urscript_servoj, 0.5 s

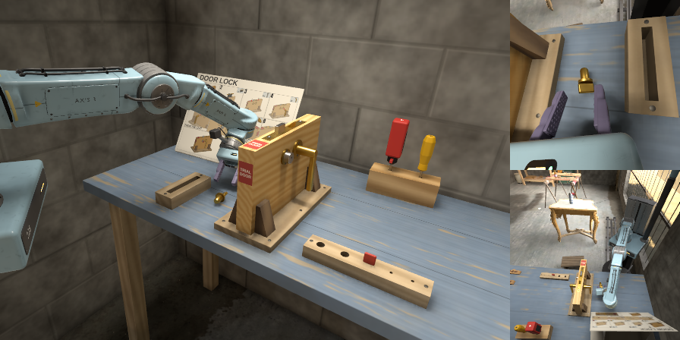R joints -19 85 9 37 -81 139 -73, 608 148 56, -55 -58 -60, -73 68 1, 43. Torso joints 579. Base. Camera 353 -684 486, 36 83 -42, 92 -38 5
servoj([-0.3314, 1.4788, 0.1595, 0.6540, -1.4206, 2.4256, -1.2662])
rq_move(102)
set_torso([0.579])
set_base([0.000, 0.000, 0.0000])

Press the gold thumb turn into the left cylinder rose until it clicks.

servoj([-0.2960, 1.5156, 0.2037, 0.6952, -1.3775, 2.3064, -1.1742])
